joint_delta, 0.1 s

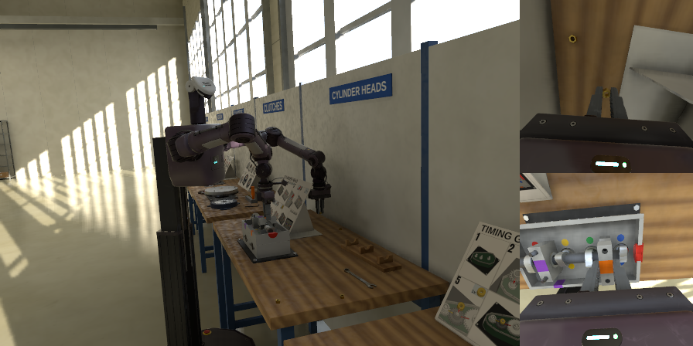R joints 105 19 -115 117 -66 3 -24, 364 -40 165, 1 0 -100, 50 -87 0, 21. L joints 93 44 -121 71 -63 11 61, 555 350 93, 0 0 -100, -85 -53 0, 12. Torso joints 816. Base. Camera 757 -1594 579, -26 96 -13, 97 25 -6

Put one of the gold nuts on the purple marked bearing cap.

R493498495496504492498488 L500500500499500500500488 B500500500
